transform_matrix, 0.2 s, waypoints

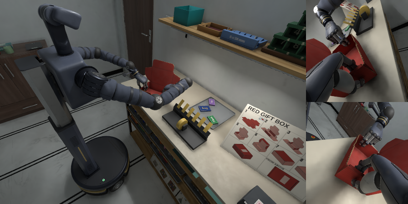R 573 -276 60, -4 15 -99, -26 95 16, 9, tips 15 38 124, 24 62 126, 6 63 125, -10 43 56, -22 41 51. L 504 -74 52, 4 -15 -99, -26 95 -15, 9, tips 19 -32 124, 23 -56 125, 6 -56 126, -10 -43 56, -22 -42 50. Base. Camera -147 -823 807, 53 52 -67, 71 -70 2
right matrix: -0.964 -0.263 -0.043 0.573 -0.267 0.952 0.150 -0.276 0.001 0.156 -0.988 0.060; gripper: 0.009; thumb: 0.015 0.038 0.124; index: 0.024 0.062 0.126; middle: 0.006 0.063 0.125; ring: -0.010 0.043 0.056; little: -0.022 0.041 0.051
left matrix: -0.964 -0.264 0.042 0.504 -0.267 0.952 -0.148 -0.074 -0.001 -0.154 -0.988 0.052; gripper: 0.009; thumb: 0.019 -0.032 0.124; index: 0.023 -0.056 0.125; middle: 0.006 -0.056 0.126; ring: -0.010 -0.043 0.056; little: -0.022 -0.042 0.050
base: 0.000 0.000 0.000

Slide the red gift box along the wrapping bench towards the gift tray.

right matrix: -0.974 -0.223 -0.033 0.569 -0.225 0.964 0.142 -0.278 0.000 0.146 -0.989 0.106; gripper: 0.029; thumb: 0.015 0.023 0.124; index: 0.024 0.073 0.126; middle: 0.006 0.075 0.125; ring: -0.010 0.041 0.058; little: -0.021 0.040 0.054
left matrix: -0.961 -0.272 0.038 0.502 -0.275 0.951 -0.142 -0.076 0.003 -0.147 -0.989 0.094; gripper: 0.028; thumb: 0.017 -0.021 0.124; index: 0.023 -0.071 0.125; middle: 0.006 -0.070 0.125; ring: -0.010 -0.041 0.059; little: -0.022 -0.041 0.053
